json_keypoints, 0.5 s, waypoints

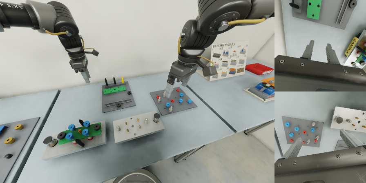R 442 -168 1084, 0 -1 -100, -61 79 0, 110. L 569 300 1044, 0 0 -100, -96 -29 0, 36. Base. Head 1 43. Camera 132 1 1353, 73 2 -68, 2 -100 0
{"right": {"points": [442.2, -166.9, 1203.6, 481.5, -219.0, 1083.7, 402.1, -116.2, 1083.4]}, "left": {"points": [569.6, 299.7, 1163.6, 542.6, 291.4, 1043.7, 595.9, 307.7, 1043.5]}, "base": [0.0, 0.0, 0.000], "head": [0.020, 0.751]}

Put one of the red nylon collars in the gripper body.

{"right": {"points": [535.4, -149.8, 1134.6, 562.3, -185.4, 1014.5, 507.4, -114.1, 1014.7]}, "left": {"points": [570.5, 300.1, 1163.0, 543.4, 291.7, 1043.1, 596.7, 308.0, 1042.9]}, "head": [0.017, 0.750]}
